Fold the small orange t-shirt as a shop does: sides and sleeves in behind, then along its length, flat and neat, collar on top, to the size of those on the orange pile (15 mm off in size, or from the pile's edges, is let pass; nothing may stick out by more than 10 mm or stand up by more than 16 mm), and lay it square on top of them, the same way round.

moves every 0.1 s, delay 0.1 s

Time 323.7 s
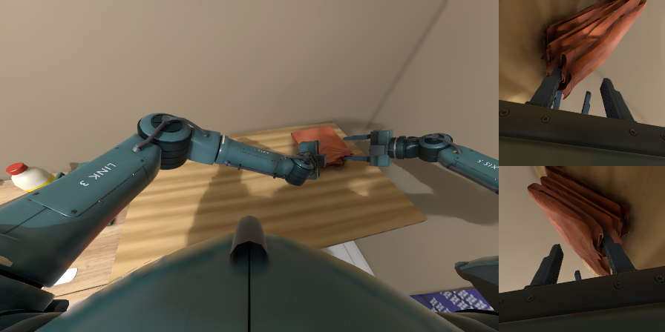C549 R587603363434552555514580441058e630557260 L562604356556543571486420559057e462551310 E500549

R499500499498500500500 L500500500499500500500
R500501498499500500503 L501501498499500499503
R501501496499500499500 L501502496
R502502494 L501502494499500500500
R502501494 L501502493
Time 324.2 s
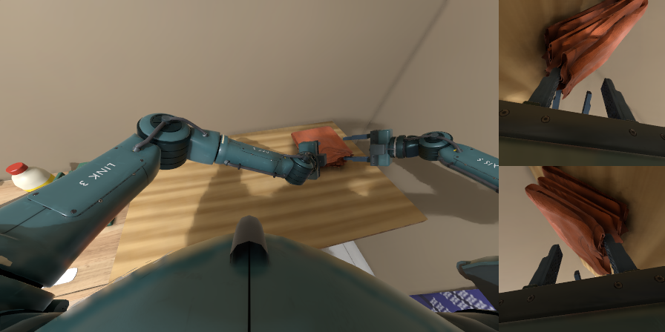C549 R587603362435554554514578439061e630556261 L562604355556544571485422560060e462552310 E500549

R502501494 L502502494499500500500
R502501493499500500500 L502502493
R501501493 L502502491
R502502492499500500500 L502502491498501500500
R502501492499500500500 L502503492
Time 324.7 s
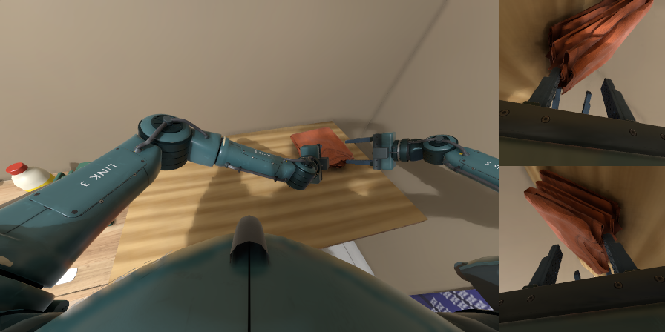C549 R588604359435554553514577438061e631555258 L563605351556544570485422561060e462552310 E500549

R501500494 L502502494499500500500
R501500496 L502500495
R501501498
hold
R500500500
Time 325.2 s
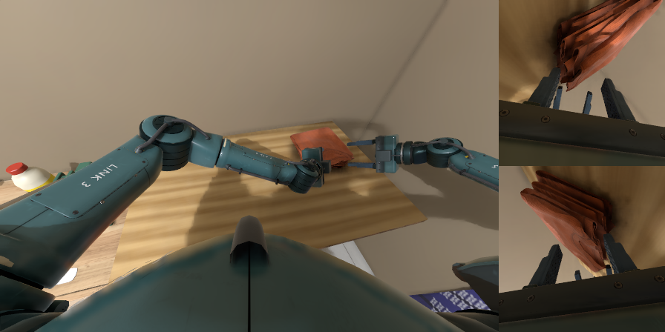C549 R588604356435555553514577438061e632554256 L563605349556545569485423562060e462552310 E500549

hold
R500499500500500500495 L500500500500500500496
R501496498500500499500 L500497498
R501493496500499499490 L500493496500500500491
R501489495500499499500 L500488496
R502487496500500498493 L499487497500500500494
R502486498500500497500 L499486498
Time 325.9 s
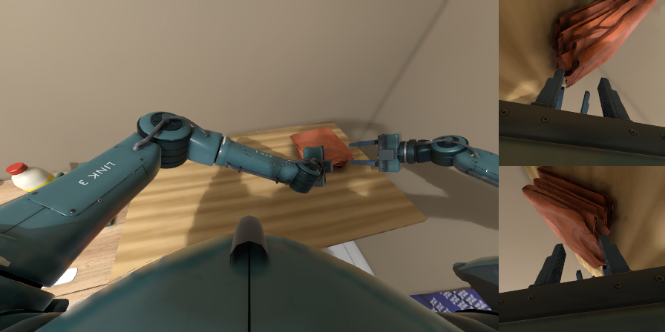C549 R589601355435556552516577438051e633552254 L563602347556545569485423562050e462550311 E500549

R501486501500501497494 L498486500500500500494
R500485503500502497500 L497487502
R500485504499502496494 L497486504500500500493
R500486505499502495500 L497486505
R500486507499503495493 L497487505500500500494
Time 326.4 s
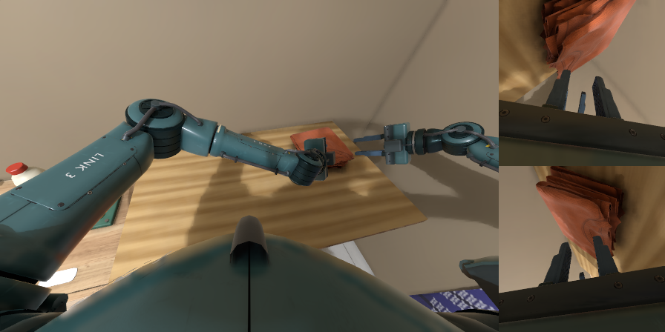C549 R589593355440560553519575437032e634548253 L562595348556545569485423562031e460545312 E500549

R499488507499503495500 L496488506
R499491508499503495494 L495488507500500500494
R499493511499503495500 L495489509
R499494514499503494494 L494491510500500500493
R498495519500503494500 L493491514
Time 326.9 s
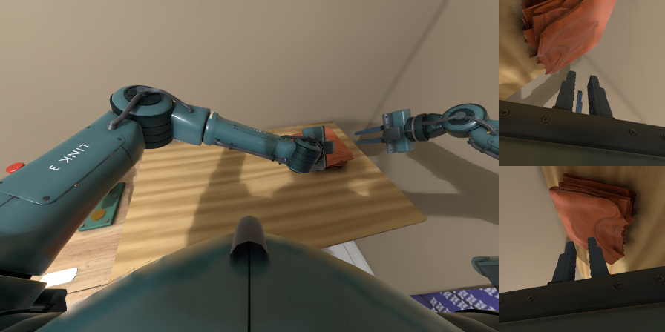C549 R589587360450567555523572434019e633547256 L560588351556546569486423563019e457540313 E500549

R497495523500503494496e493501521 L491491517500500500496
R496495525500503494500 L491491518
R496496525500503493493 L491491518500500500494
R497497523500503494500 L492493517
R497497521500503495500 L493494515
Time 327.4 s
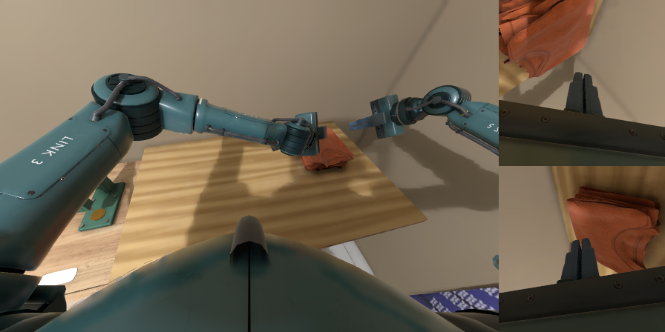C549 R588585372461572557528568432000e629549268 L555583360556545569486423562000e453536313 E500549

R498498516501502496500 L495496511
R498499511 L496498508
R500500505500501499500 L498499504
hold
hold
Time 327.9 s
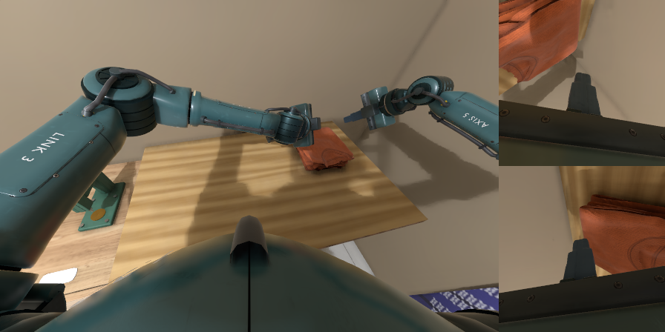C549 R587584379467574558529567432000e625549275 L553582365556546569486423563000e451534313 E500549

hold
R499500501502500500510 L500500501501500501510
R498499502503500500518 L499500503502500502518
R497498504505499501500 L498500505504501504500e505491499
R495498505507498501527 L497500507506502506522e506486498
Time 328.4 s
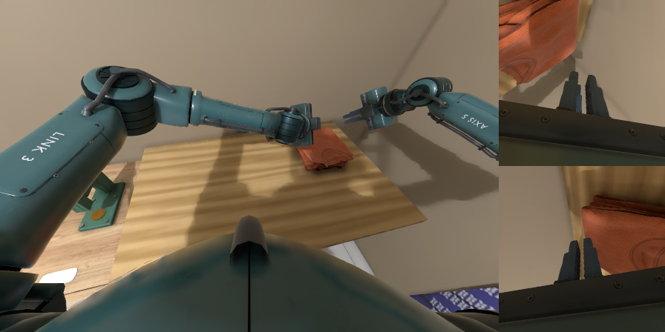C549 R586584380468572561529569434012e625550275 L553582366556545570487422561017e452534313 E500549

R494499506508498502500 L497499509507502507500e505489498
R493498508509498502525 L497500510507502507523
R493498508510498503500 L496500511508501507500
R493499508510497504522 L496500511509501506522
R492500508509496504500 L497500512509501505500
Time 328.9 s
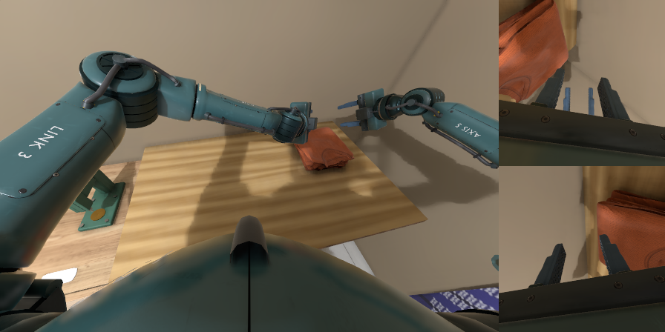C549 R583583384462560570528580447055e625552273 L551581372552542574500413549054e455529312 E500549

R491500508509495505523 L497502513509502505524
R489500508509494506500 L496502514509501504500
R489501509509494506523 L496503515510501504523
R487501509510494506500 L496503517510501503500
R487501509510494506514 L496503517510501502514
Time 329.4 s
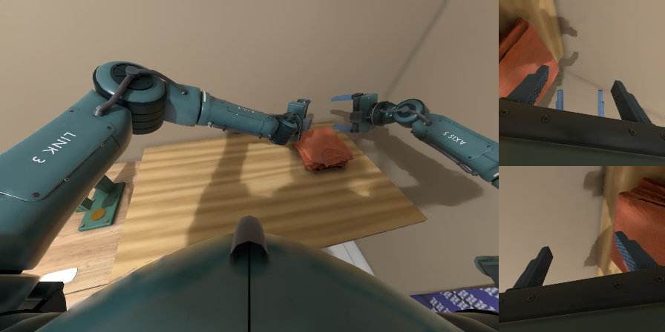C549 R577583389449543575524590465096e623558274 L549582379551532580508406533096e456532313 E500549

R487500509509495506500 L496504515509500501500
R486500510508495506500 L496505514508500500500
R485502511507495506500 L498504514507500499500
R484503511507496506504 L499505513506500498504
R484504511507497506500 L501506512506501499500
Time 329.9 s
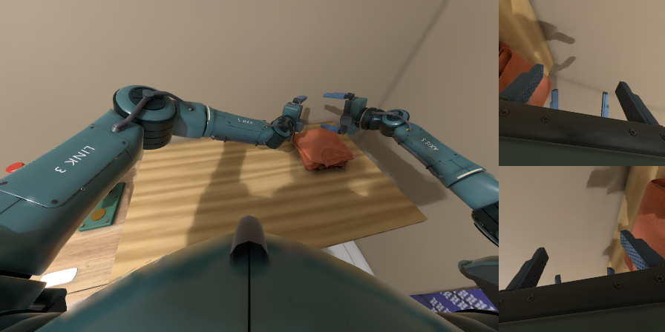C549 R569583394437524574515597482109e616569278 L547584388551520583509402518109e457541312 E500549

R485506511506497505500 L502506511506500499500
R488507509504497504500 L502506509504500499500
R491508507503498502500 L502508506502500499500
R495510503 L501510503501500499500
R498513500 L500513501
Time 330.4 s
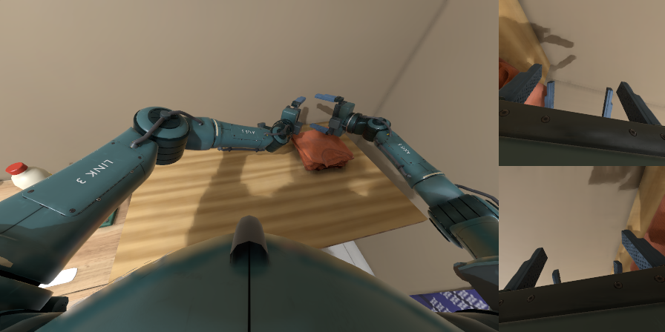C549 R563587399432513573509599491109e605578283 L548588392552513584507401511109e461549311 E500549

R500514500 L500514500
R500513500 L500513500
R500510500e493507500 L500510500
R500507500e493507500 L500507500
R501507500e494506500 L500505500
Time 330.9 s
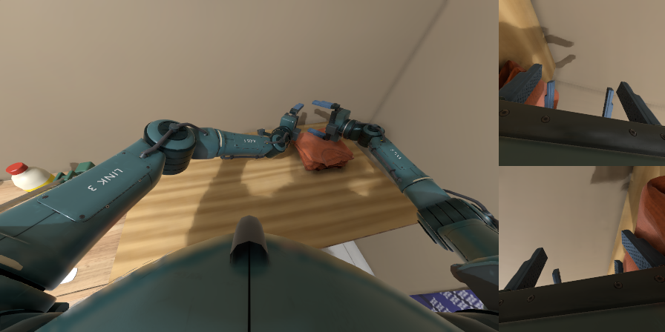C549 R563592399432512573509599492109e602582284 L548595393552512585506401510109e463554310 E500549

R501506500499500500500 L500504500
hold
hold
R500497500 L500496501
R500490500 L500488500
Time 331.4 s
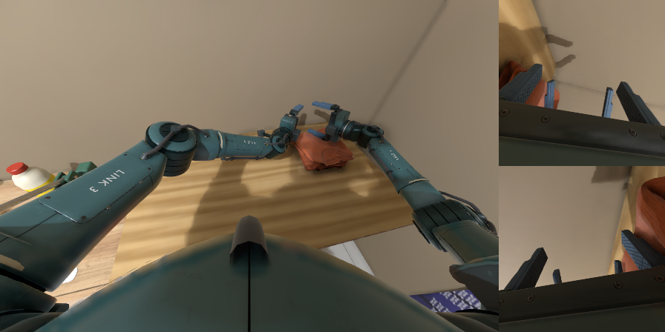C549 R563593399432512573508599492109e600583284 L548595393552512585506401510109e463555310 E500549

R501484500 L500483500
R502482500 L502482500
R510488502500505500500 L507488502
R518496505501509500500 L514496503
R522500505501511500500 L518500503
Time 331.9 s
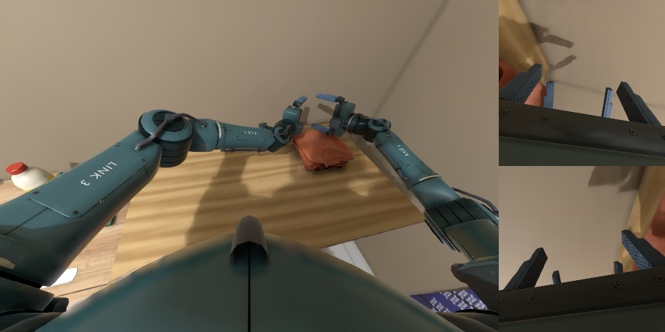C549 R566586399436513576508599490109e604580283 L550588393552512585506401511109e462550311 E500549

R521501505500511501500 L516501503
R513504503500507500500 L509505502
R504509501 L503510501
R501513500 L500513500
R500514500 L500514500
